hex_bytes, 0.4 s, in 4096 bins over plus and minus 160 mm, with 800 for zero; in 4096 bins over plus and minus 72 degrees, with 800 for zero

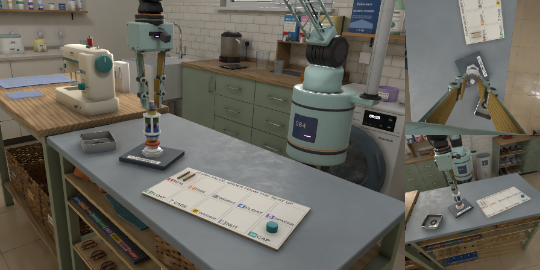R -156 274 1093, 0 100 0, -80 0 -60, 32. Camera 477, 1 33 94, 100 -3 0

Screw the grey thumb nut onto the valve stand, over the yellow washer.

8018018048017FFBD3FFA
